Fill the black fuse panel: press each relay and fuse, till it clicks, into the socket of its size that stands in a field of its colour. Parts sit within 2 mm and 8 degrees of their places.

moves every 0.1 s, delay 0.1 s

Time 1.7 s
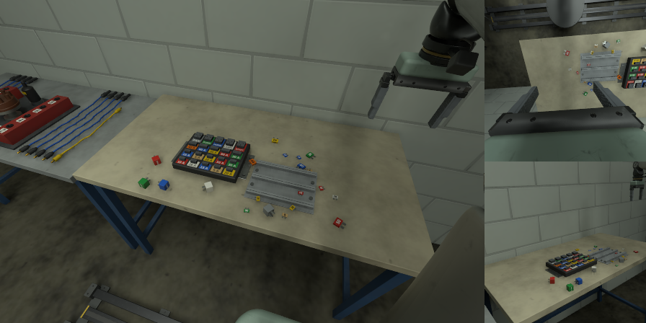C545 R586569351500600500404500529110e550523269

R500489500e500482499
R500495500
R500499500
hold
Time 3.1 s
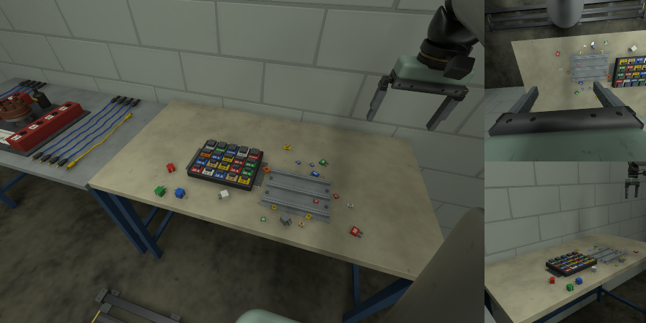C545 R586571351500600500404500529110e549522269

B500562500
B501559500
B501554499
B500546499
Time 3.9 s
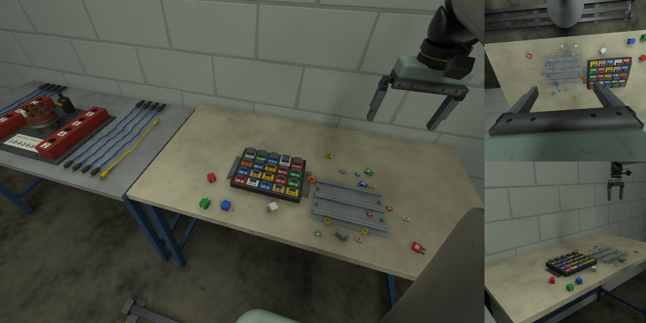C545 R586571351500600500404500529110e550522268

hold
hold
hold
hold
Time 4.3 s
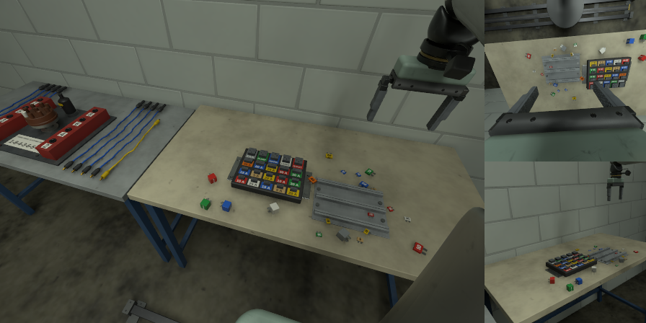C545 R586571351500600500404500529110e550522269

hold
R491501502502490499460
R480504504505479499460
R470512505508469500460
R463520507510461501470
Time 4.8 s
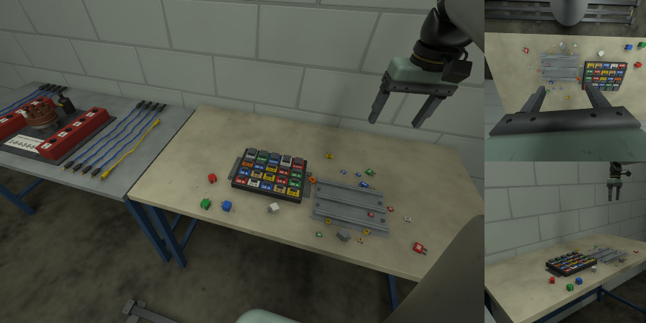C545 R582572352501600503401500514070e548522266

R459527507511456502500
R457532506511454504500
R458537506510454506500
R459541505509454508500
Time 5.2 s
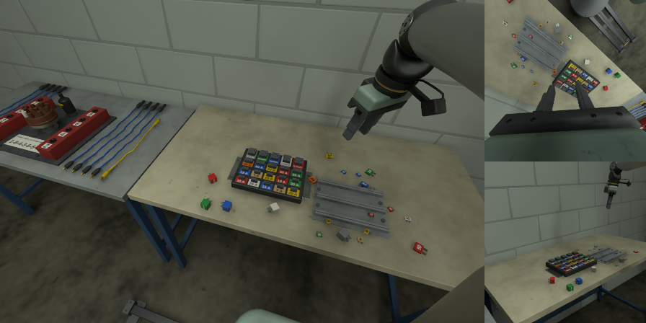C545 R564583355490598517413500451040e546520258

R460545505507455509500
R462548505506457509500
R465551504504460510500
R469553503502463509500
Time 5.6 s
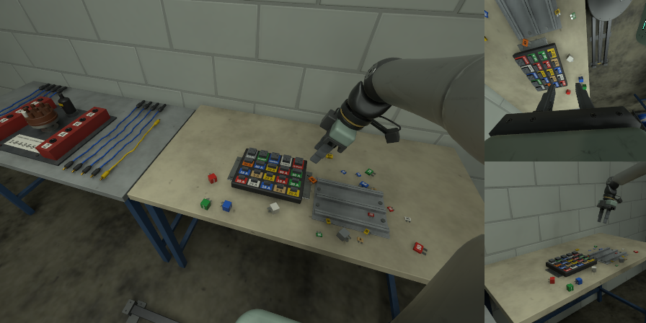C545 R544606357464593511470500404040e547523270

R474555504501467508500
R477557503500471507500
R480559502500476506500
R484559502499481505500
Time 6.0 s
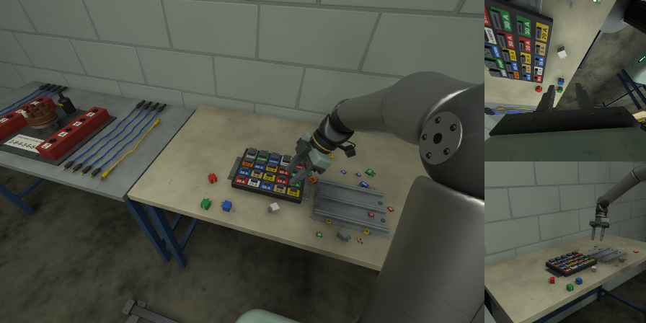C545 R534628359453588493514499401040e550529286

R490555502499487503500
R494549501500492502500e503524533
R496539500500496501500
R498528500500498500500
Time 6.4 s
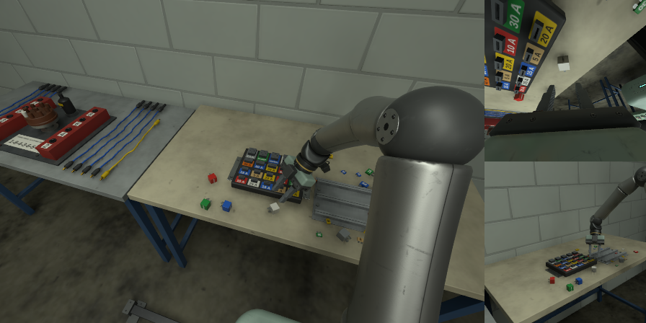C545 R529654359451585481536500407040e554542307

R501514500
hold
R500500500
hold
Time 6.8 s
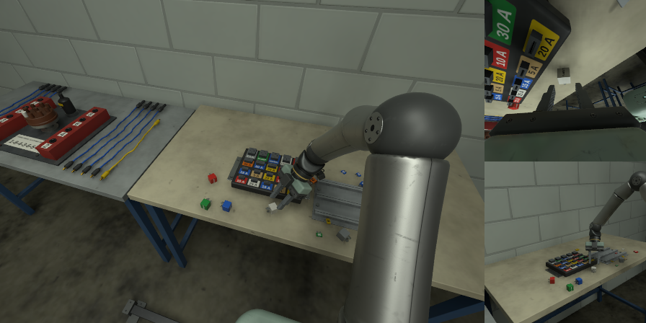C545 R529660359451585480537500407040e554544309

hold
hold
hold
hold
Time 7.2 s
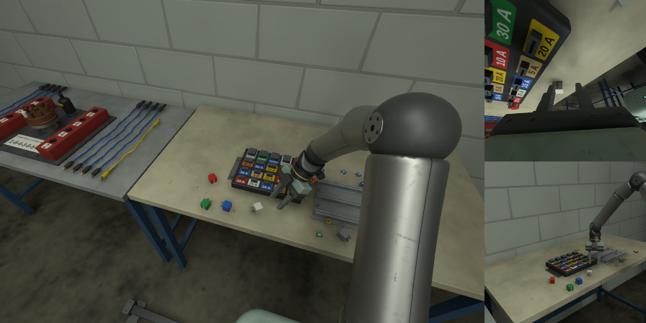C545 R529660359451585480537500407040e554544309

hold
R497495500
R492492500500501500500
R482494500500502500500
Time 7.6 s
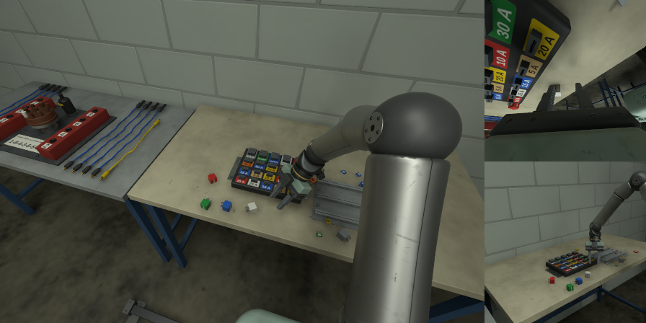C545 R528659359451585480537500407040e553543308

R474498501500503500500
R468501501500503500500
R466503501500503500500
R472505501
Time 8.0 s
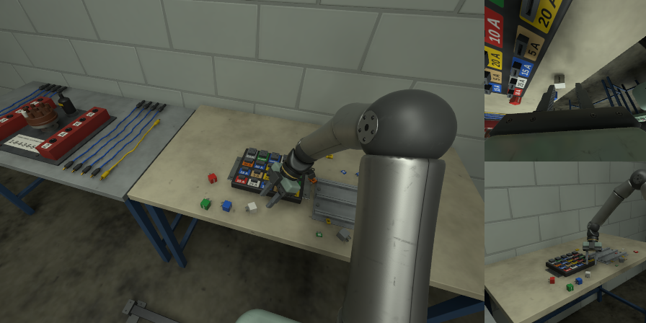C545 R518658360450585482533500406040e550542308

R481505500500502500500
R491503500
hold
hold
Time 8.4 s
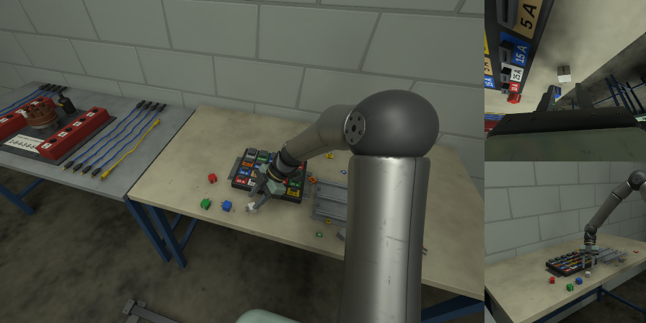C545 R509660360450585484531500405040e547543309

R500500500
R500500500500500501500
R500501500499499504500
R500501500498498508500
R500502500497497509500e510510510
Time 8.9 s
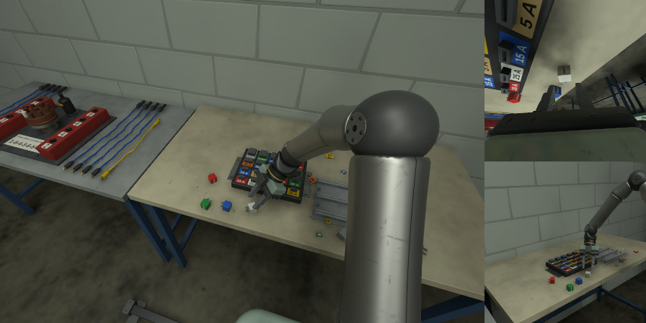C545 R509660360448584483531500405040e548544310

R501504500497498508500
R500512500499499505500
R501520499
R500519500
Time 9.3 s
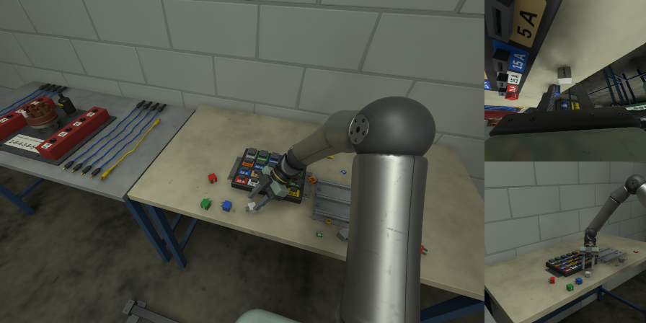C545 R509664360439577479534501406040e553550316

R500513500
R500508500
R500504500500500500500
hold
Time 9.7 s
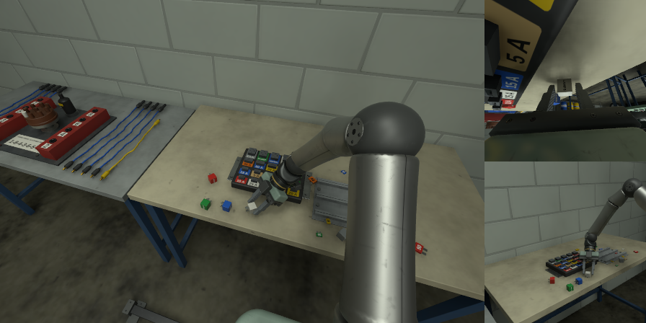C545 R509669360439576479534501406040e553553318

hold
R500500500500500500460
hold
hold
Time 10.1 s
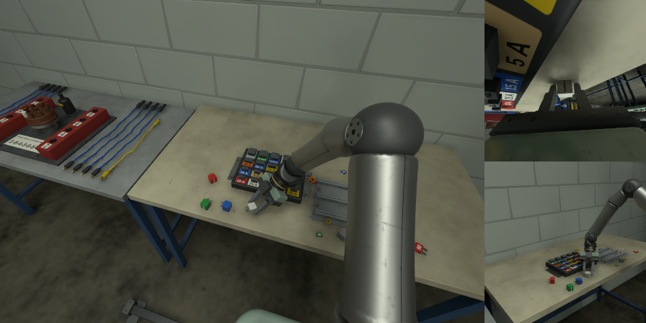C545 R509669360439576478534501406027e553553318

hold
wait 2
R500492500
R500483501500499498500
R502474503503495492500
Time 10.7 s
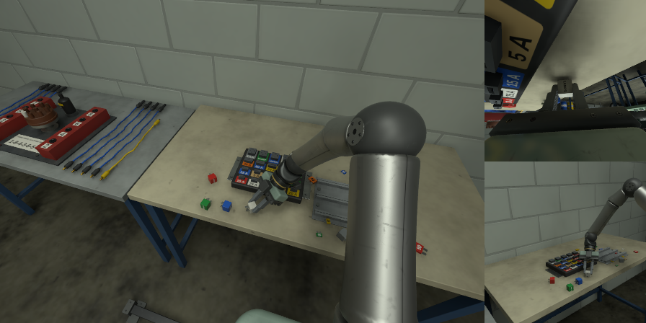C545 R509666360440577478535500406027e552550316

R503470506506491486500
R505473509511486479500
R508480511515482474500
R510486514518480472500
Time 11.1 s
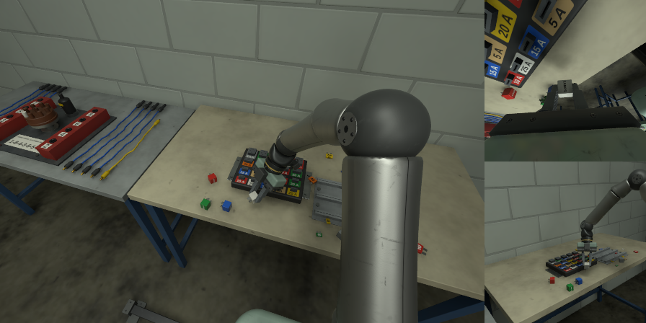C545 R511655363464591481550501413027e544543309

R512490516520479473500e465486477
R513492517522477476500e470488477
R514493518523475479500e476489477
R516494520525473482500
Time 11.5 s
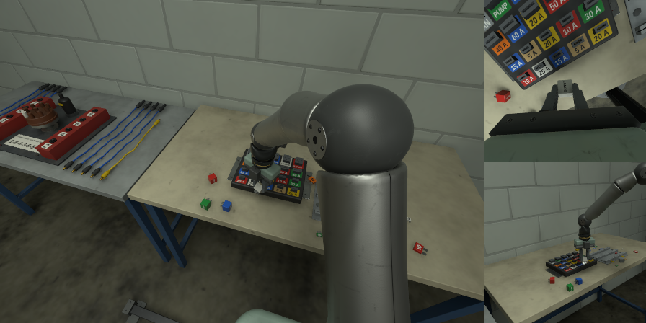C545 R517650371507599511579501439027e528535296

R517496523526471484500
R518496525525469488500
R518496526524466493500
R520497527522464497500
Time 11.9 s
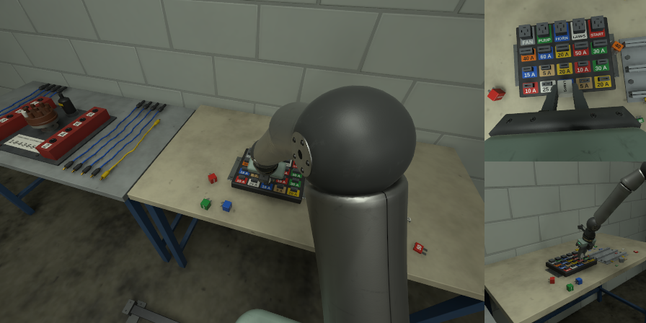C545 R524648381512587547597500475027e524532290

R520498528519464499500
R520499528515465501500e529509525
R518499527512466503500e535513529
R518499528509464504500e537521535
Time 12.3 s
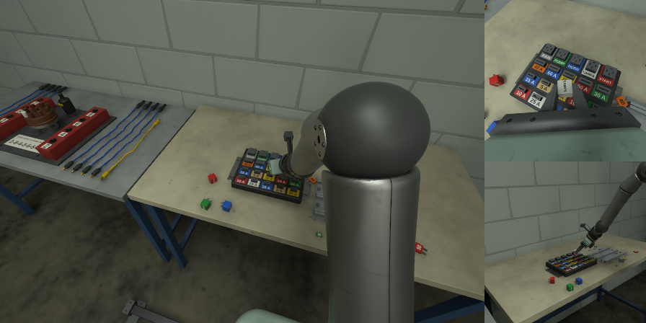C545 R533647394476570567594499534027e535536299

R521500531506461504500e536530541
R522503531503460503500
R522505531502461502500
R520507527501466502500
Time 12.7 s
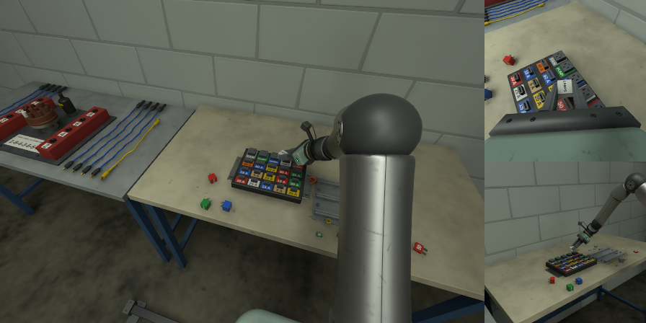C545 R540647406442565549564499577027e546546312

R516509522500472501500
R510510514500481500500
R504512508500490500500
R501508503501496500500
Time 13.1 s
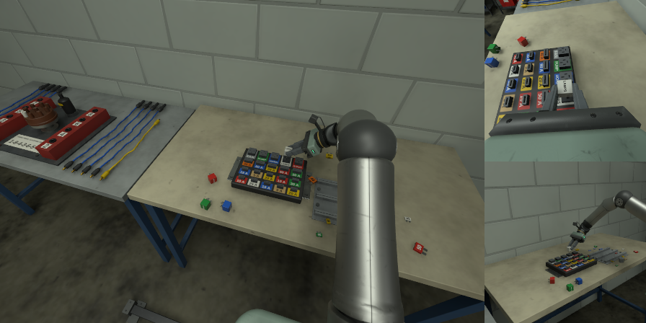C545 R546651414428565524532500595027e556567328

R500504501
hold
R500500500
hold
R500500500
